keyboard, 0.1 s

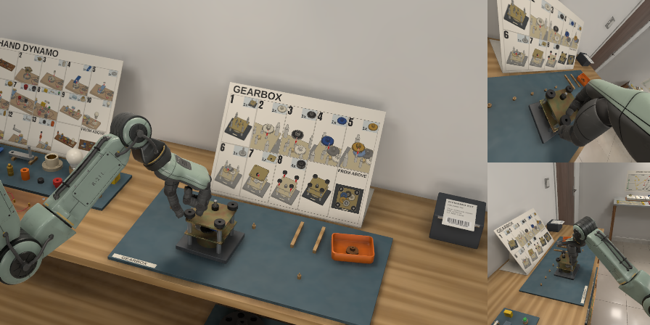R -84 962 1325, 1 100 -1, 98 -1 18, 13, tips 21 36 149, 21 81 150, 8 54 76, -14 52 68. Camera 1944, 2 53 85, 100 -4 0

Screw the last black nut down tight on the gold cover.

> q8 z3 thumb 0 -2 0 middle 0 -1 4 ring 0 -2 3
